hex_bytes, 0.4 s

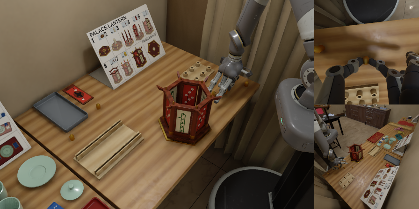R 354 926 1081, -3 100 -3, -74 -4 -67, 14, tips 0 -22 175, 30 112 167, 0 15 177, -30 112 167. Base. Camera 969, 1 69 72, 100 -2 0

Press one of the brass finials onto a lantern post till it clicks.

8098643DC8007F57AFFF780080080080078983F8008008008007C6822800800800
